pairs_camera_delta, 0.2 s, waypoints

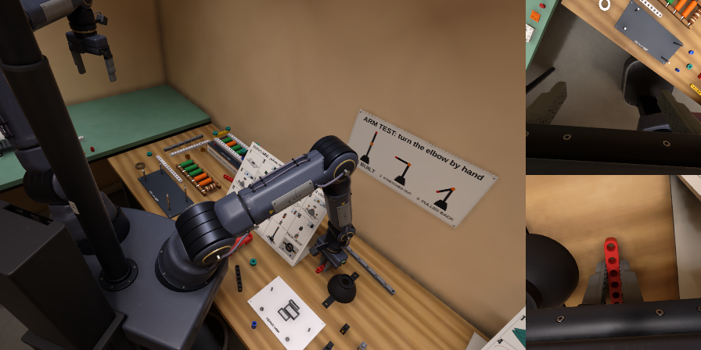R 226 334 1044, -10 75 65, -54 -59 60, 15. L -545 -334 933, -10 75 65, 94 27 -18, 110. Base. Camera 930, 10 -75 -65

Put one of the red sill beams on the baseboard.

R: position x=+0 y=+0 z=+0 grip=-15 | L: position x=+0 y=+0 z=+0 rotation rx=+0.0 ry=+0.0 rz=+0.0 | base forward=+0 left=+0 turn_left=+0.0
